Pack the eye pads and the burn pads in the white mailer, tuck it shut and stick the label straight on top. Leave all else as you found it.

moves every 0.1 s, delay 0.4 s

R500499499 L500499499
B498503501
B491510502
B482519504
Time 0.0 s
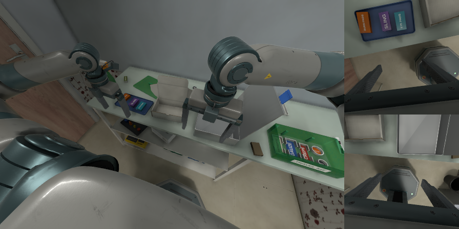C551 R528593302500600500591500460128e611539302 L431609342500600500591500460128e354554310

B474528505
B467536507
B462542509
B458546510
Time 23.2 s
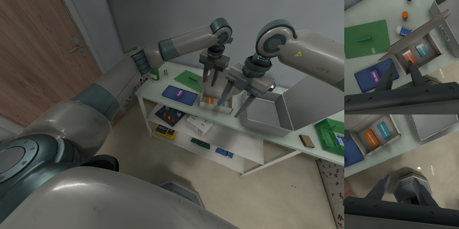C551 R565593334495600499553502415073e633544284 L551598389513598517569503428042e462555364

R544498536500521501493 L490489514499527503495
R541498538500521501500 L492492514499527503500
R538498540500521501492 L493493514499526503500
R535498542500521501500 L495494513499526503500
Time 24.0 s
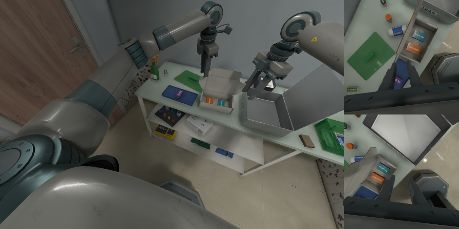C551 R593592357492600500509501400042e634543282 L545591398513599506519503402032e460549364

R512497553501520500500 L503499509499525502500
R507497546501517500500 L504499506499521502500
R503498536501513500500 L503499504499516502500
R501498522 L502499502500510501500
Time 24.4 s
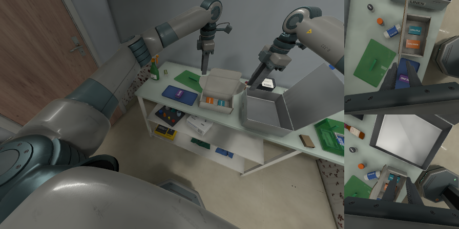C551 R601591374491600501483500401028e626541290 L545591402511599500487501401028e465547363

R500498511501504499500 L501498500
hold
hold
hold
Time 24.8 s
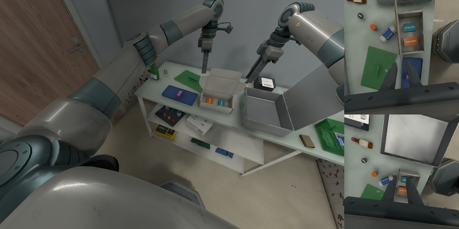C551 R603591385491600502470499405028e614539299 L547591404509600497470500405028e471545362

hold
hold
R499499498
R498501498500500500497 L500501498500500500496
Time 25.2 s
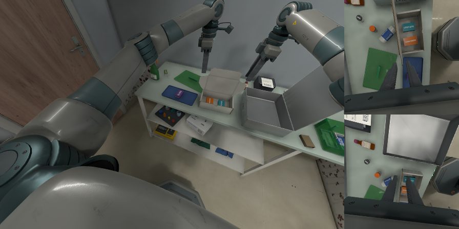C551 R603591386492600503469500405028e613539300 L547590404509600497469500405028e471545362

R497505499 L501505498
R495511499500500500493 L503511497500500500493
R493517500 L505517496
R492521500500500500493 L506521496500500500493e507511499
R493522500 L506522496e506510499
R494520500500500500496 L505520497500500500496
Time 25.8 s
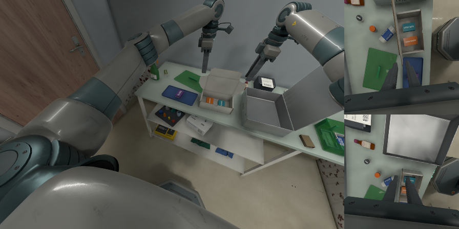C551 R603592386492600503469500405018e613539300 L547591404509600497469500405018e471546362

R495516500 L503516497
R497511499500500500497 L502511498500500500497
R498506499
R498505499
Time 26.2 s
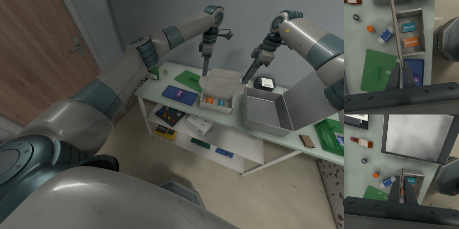C551 R600598386492600503469500405004e613543300 L549598403509600497469500405003e471549362

L501505499
hold
R498505500500500501504 L501505499500500500504
hold
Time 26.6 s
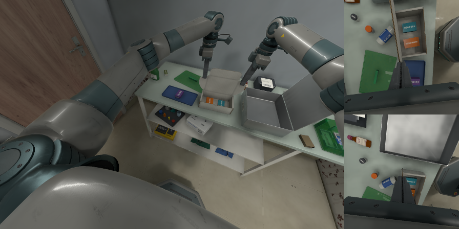C551 R600601387492600503469500405002e613545301 L550601403509600498469500405002e472550362

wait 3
R498505499500500501510 L501505499500501500510
R498505499500500501507 L501505499500501500507
L499499499500500500500
hold
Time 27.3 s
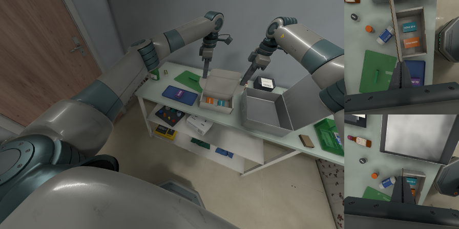C551 R600601387492600503469500405002e613545301 L550600404509600498469501405002e472550362

hold
hold
R500500500500500500497 L500499499500500500497
L500499499
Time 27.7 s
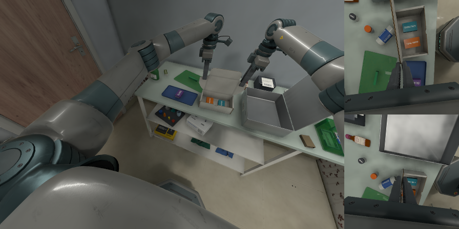C551 R599602386491600503469500405008e613545299 L550602403508600497469500405008e471551362

R499499499500500500497 L500499499500500500497
hold
R499499498500502500500 L500499499500498500500
R499499498500505500504 L500499498500495500504
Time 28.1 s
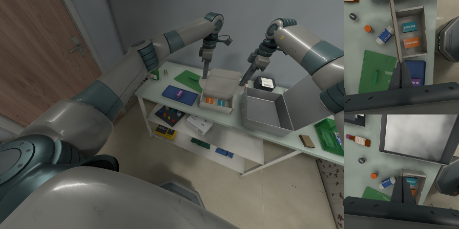C551 R600602387491600503469500405002e613545300 L549602403508600497469500405002e472551362

R499499497500510500500 L500499497500490500500
R498499496500516500500 L499499496500484500500
R498499496500521500500 L499499495500479500500
R497499496500524500500 L499499495500476500500
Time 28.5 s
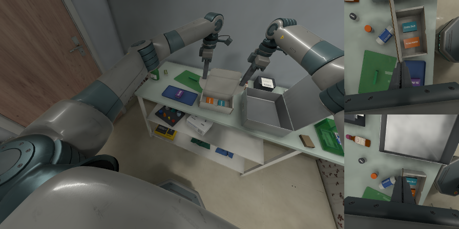C551 R600602387491600503467500406002e613545300 L549602403508600497471500404002e472551362

R497499496500526500500 L500499495500475500500
R497499496500526500500 L500499495500474500500
R496499496500526500500 L500499495500473500500
R496499496500526500500 L500499495500473499500
